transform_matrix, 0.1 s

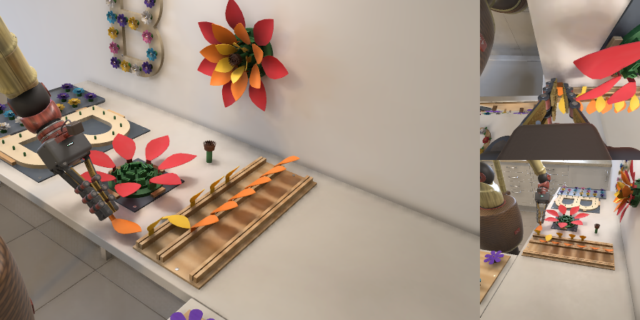R 397 24 39, 22 -67 -71, 95 30 1, 12. Base. Camera 53 -737 647, 59 62 -51, 74 -66 6
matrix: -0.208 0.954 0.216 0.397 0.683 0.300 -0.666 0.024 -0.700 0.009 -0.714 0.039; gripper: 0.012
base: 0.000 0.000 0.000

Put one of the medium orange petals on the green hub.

matrix: -0.207 0.959 0.193 0.389 0.732 0.282 -0.620 0.011 -0.649 0.013 -0.761 0.075; gripper: 0.011
